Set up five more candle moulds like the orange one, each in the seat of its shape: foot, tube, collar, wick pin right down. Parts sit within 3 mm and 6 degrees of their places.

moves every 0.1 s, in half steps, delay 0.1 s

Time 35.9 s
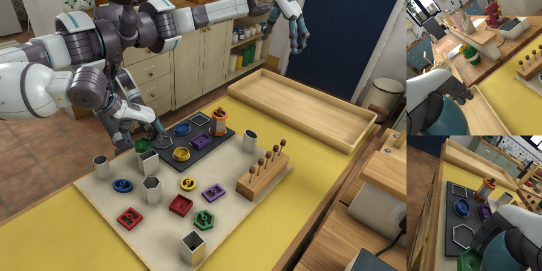C540 R465647418500600499595500533047t521523653i530590655m506590655e331600402 L576592491500600501437500577119t521514652i530370654m506370654e573589613

R554504550499502498500
R534508532
R515512516501502497500
R504510505
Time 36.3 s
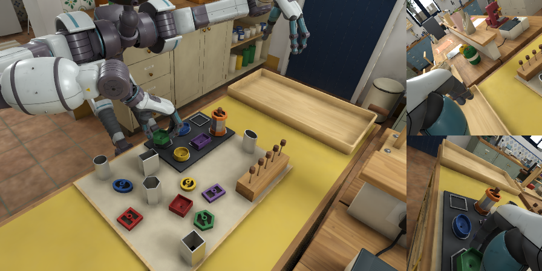C540 R475648427500600499595500531047t521523653i530590655m506590655e339599398 L576592491500600500437500577119t521514652i530370654m506370654e573589613

hold
hold
hold
R502506499498500501500
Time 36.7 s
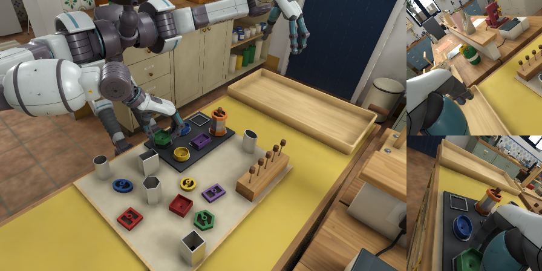C540 R475649427501600500595499531047t521523653i530590655m506590655e339599398 L576592491500600500437500577119t521514652i530370654m506370654e573589613

R502512499496498501500
R503514501
R503514501498500501500
R500512500
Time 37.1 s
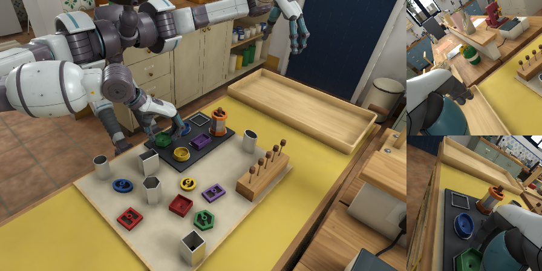C540 R476652427500600498595501531047t521523653i530590655m506590655e340600398 L576592491500600500437500577119t521514652i530370654m506370654e573589613

R500510500
R500506500
hold
hold
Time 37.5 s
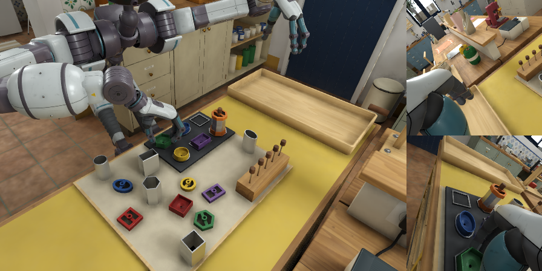C540 R476653427500600497595501531049t521521654i530590655m506590655e340600398 L576592491500600500437500577119t521514652i530370654m506370654e573589613

R500500500t501508499i500495499m500497499
R500498500t500501500i500499500m500499500
Rt500499500i500501500m500501500
R500498500
R500496500t500499500i500501500m500501500
R500494500i500501500m500502500
R500486500t500496500i500505500m500505500e500488500
R501474497t500493500i500509500m500509500
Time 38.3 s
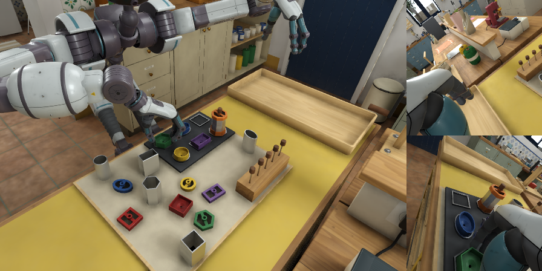C540 R476652427500600497595501531054t521519654i530593655m506594655e340599398 L576592491500600500437500577119t521514652i530370654m506370654e573589613

R504448483500492500500t500495500
R510430464500484500500t500499500i500504500m500504500
R519438439500478500500
R526462419503474501500e539492489
